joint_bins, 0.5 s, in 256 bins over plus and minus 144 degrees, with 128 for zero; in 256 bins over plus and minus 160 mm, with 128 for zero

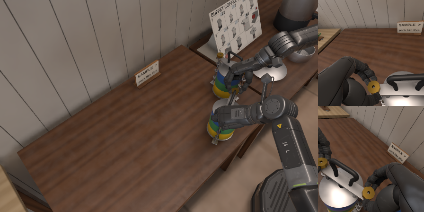R joints 103 11 -95 70 86 -51 51, 609 88 190, -11 32 -94, 95 32 0, 22, tips 14 28 124, 25 64 126, 7 65 126, -9 40 60, -21 40 54. L joints 96 52 -84 103 58 -76 91, 585 232 190, 16 -30 -94, -86 -51 1, 21, tips 16 -27 125, 25 -64 125, 6 -63 125, -10 -40 61, -21 -39 55. Torso joints 246. Base. Camera 507 728 883, 35 -47 -81, -81 -58 -1

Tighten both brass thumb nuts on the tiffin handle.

133 121 122 131 114 111 173 18 129 128 127 128 128 128 128 128 128 127 129 127 128 129 127 125 130 133 116 155 141 77 17 128 128 128 128 128 128 128 128 128 128 127 126 127 127 126 128 128 128 128
